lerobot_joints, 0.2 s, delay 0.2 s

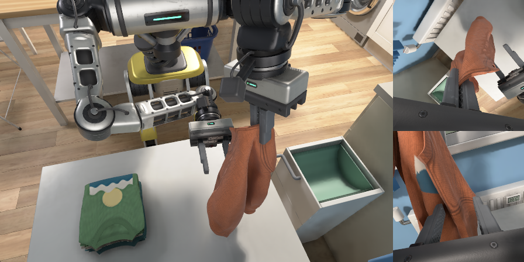R joints 69 2 -103 103 -16 -110 -80, 478 43 935, 99 -10 -8, -10 -99 0, 45. L joints 114 18 -88 72 93 -102 172, 530 91 1111, 25 11 -96, -85 -45 -27, 3. Torso joints 360. Base. Camera 748 -79 1439, -60 15 -79, 24 97 1
{"right_j1.pos": 68.5, "right_j2.pos": 2.4, "right_j3.pos": -102.8, "right_j4.pos": 102.8, "right_j5.pos": -16.3, "right_j6.pos": -109.6, "right_j7.pos": -80.0, "right_grip.pos": 41, "left_j1.pos": 113.6, "left_j2.pos": 17.6, "left_j3.pos": -87.9, "left_j4.pos": 72.5, "left_j5.pos": 93.4, "left_j6.pos": -102.1, "left_j7.pos": 172.0, "left_grip.pos": 2, "t1.pos": 360.0, "forward.pos": 0.0, "left.pos": 0.0, "turn_left.pos": 0.0}

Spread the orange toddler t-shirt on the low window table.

{"right_j1.pos": 68.7, "right_j2.pos": 2.0, "right_j3.pos": -101.6, "right_j4.pos": 98.5, "right_j5.pos": -15.4, "right_j6.pos": -107.3, "right_j7.pos": -79.8, "right_grip.pos": 41, "left_j1.pos": 113.6, "left_j2.pos": 17.6, "left_j3.pos": -87.9, "left_j4.pos": 72.5, "left_j5.pos": 93.4, "left_j6.pos": -102.1, "left_j7.pos": 172.1, "left_grip.pos": 3, "t1.pos": 360.1, "forward.pos": -0.2, "left.pos": 0.0, "turn_left.pos": 0.0}
